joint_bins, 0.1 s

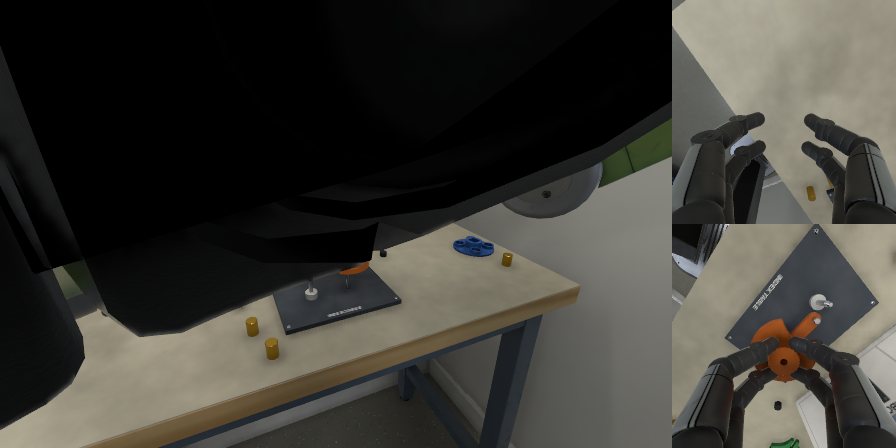R joints -12 2 36 68 129 135 111, 513 -104 906, 0 -1 -100, 86 51 0, 9, tips 19 -12 146, 18 13 146, -18 13 145, -18 -14 146. L joints 15 6 45 52 133 130 -104, 542 322 922, 0 0 -100, 74 -67 0, 43, tips 18 30 146, 18 -30 146, -18 -30 146, -18 30 146. Torso joints 800. Base. Camera 64 216 1183, 78 -51 -37, -56 -83 -3

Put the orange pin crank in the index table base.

128 128 125 128 130 125 130 0 128 128 128 129 128 128 129 128 129 129 128 128 128 128 128 128 128 128 128 89 128 128 128 128 128 128 128 128 128 128 128 128 128 128 128 128
